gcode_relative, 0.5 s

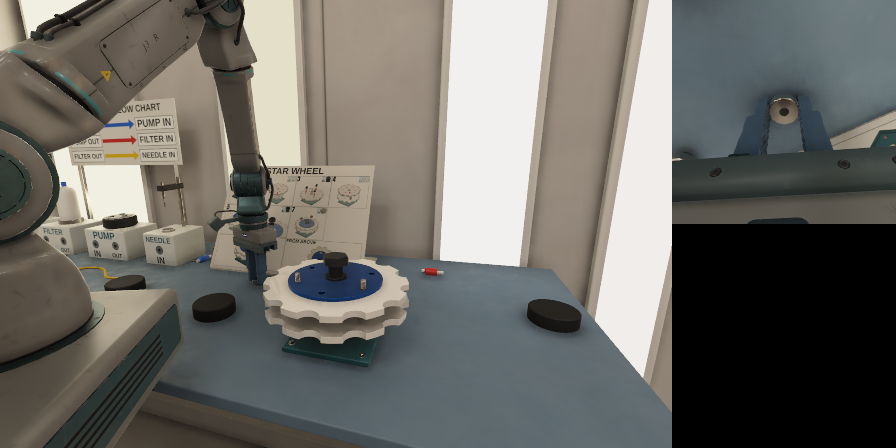R 469 -178 880, 0 0 -100, 72 69 0, 25. Base. Camera -269 -328 1172, 97 -5 -23, -6 -100 -2

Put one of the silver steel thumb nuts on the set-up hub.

G91 G1 X-37.1 Y-42.5 Z59.6 A-0.2 B0.0 C24.8 S0.5
